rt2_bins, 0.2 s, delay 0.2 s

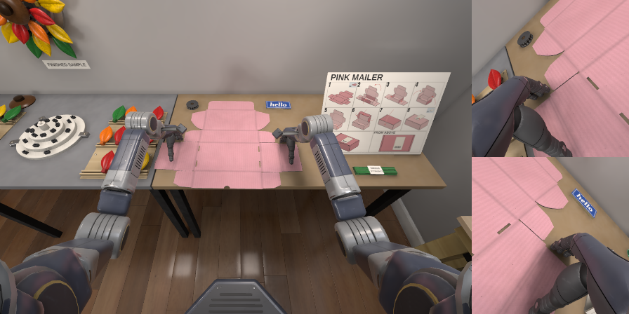R 618 -201 819, -8 -1 -100, 99 12 -8, 96, tips 15 -12 123, 21 106 124, 4 108 125, -13 107 122, -28 104 102. L 630 240 819, -9 -2 -100, -99 9 9, 96, tips 15 12 123, 21 -106 124, 3 -107 125, -13 -107 122, -28 -104 102. Base. Head 0 52. Camera 107 1 1432, 61 0 -79, 0 -100 0

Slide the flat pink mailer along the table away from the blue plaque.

0 116 125 128 128 129 130 0 128 128 128 128 128 128 128 127 129 128 128 128 128 128 128 115 124 129 128 127 130 0 128 128 128 128 128 128 129 128 128 128 128 128 128 128 128 128 128 128 128 128
